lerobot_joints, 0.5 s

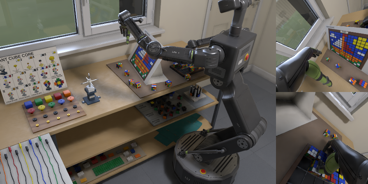R joints 55 45 -78 112 25 -81 85, 484 -182 51, 0 1 -100, 96 -27 0, 18, tips 17 24 107, 17 69 107, 6 45 63, -10 42 56, -22 41 51. L joints 86 29 -43 47 77 -88 -35, 652 254 339, 0 -1 -100, -67 74 -1, 96, tips 15 12 123, 21 -106 124, 4 -106 125, -13 -107 122, -28 -104 102. Torso joints 410. Base. Camera -529 1457 1086, 54 -61 -58, -73 -68 3
{"right_j1.pos": 55.0, "right_j2.pos": 44.8, "right_j3.pos": -78.3, "right_j4.pos": 111.8, "right_j5.pos": 25.4, "right_j6.pos": -80.9, "right_j7.pos": 85.1, "right_grip.pos": 19, "right_thumb_x.pos": 16.9, "right_thumb_y.pos": 23.8, "right_thumb_z.pos": 106.8, "right_index_x.pos": 17.0, "right_index_y.pos": 69.2, "right_index_z.pos": 107.4, "right_middle_x.pos": 6.5, "right_middle_y.pos": 45.2, "right_middle_z.pos": 62.7, "right_ring_x.pos": -10.1, "right_ring_y.pos": 42.3, "right_ring_z.pos": 56.2, "right_little_x.pos": -21.7, "right_little_y.pos": 41.5, "right_little_z.pos": 51.3, "left_j1.pos": 86.4, "left_j2.pos": 28.7, "left_j3.pos": -43.0, "left_j4.pos": 46.8, "left_j5.pos": 76.6, "left_j6.pos": -88.5, "left_j7.pos": -34.8, "left_grip.pos": 100, "left_thumb_x.pos": 15.1, "left_thumb_y.pos": 12.0, "left_thumb_z.pos": 123.1, "left_index_x.pos": 21.1, "left_index_y.pos": -105.7, "left_index_z.pos": 124.2, "left_middle_x.pos": 4.0, "left_middle_y.pos": -106.2, "left_middle_z.pos": 125.3, "left_ring_x.pos": -12.5, "left_ring_y.pos": -106.9, "left_ring_z.pos": 121.5, "left_little_x.pos": -28.1, "left_little_y.pos": -104.4, "left_little_z.pos": 102.2, "t1.pos": 410.2, "forward.pos": 0.0, "left.pos": 0.0, "turn_left.pos": 0.0}

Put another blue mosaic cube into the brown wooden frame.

{"right_j1.pos": 54.8, "right_j2.pos": 44.7, "right_j3.pos": -78.4, "right_j4.pos": 111.5, "right_j5.pos": 25.2, "right_j6.pos": -80.7, "right_j7.pos": 85.1, "right_grip.pos": 4, "right_thumb_x.pos": 16.9, "right_thumb_y.pos": 25.3, "right_thumb_z.pos": 106.3, "right_index_x.pos": 17.5, "right_index_y.pos": 67.8, "right_index_z.pos": 106.9, "right_middle_x.pos": 6.5, "right_middle_y.pos": 44.7, "right_middle_z.pos": 63.1, "right_ring_x.pos": -10.2, "right_ring_y.pos": 42.5, "right_ring_z.pos": 55.8, "right_little_x.pos": -21.3, "right_little_y.pos": 41.2, "right_little_z.pos": 51.6, "left_j1.pos": 86.4, "left_j2.pos": 28.7, "left_j3.pos": -43.0, "left_j4.pos": 46.8, "left_j5.pos": 76.6, "left_j6.pos": -88.5, "left_j7.pos": -34.8, "left_grip.pos": 100, "left_thumb_x.pos": 15.1, "left_thumb_y.pos": 12.0, "left_thumb_z.pos": 123.1, "left_index_x.pos": 21.1, "left_index_y.pos": -105.7, "left_index_z.pos": 124.2, "left_middle_x.pos": 4.0, "left_middle_y.pos": -106.2, "left_middle_z.pos": 125.3, "left_ring_x.pos": -12.5, "left_ring_y.pos": -106.9, "left_ring_z.pos": 121.5, "left_little_x.pos": -28.1, "left_little_y.pos": -104.4, "left_little_z.pos": 102.2, "t1.pos": 410.1, "forward.pos": 0.1, "left.pos": 0.0, "turn_left.pos": 0.0}
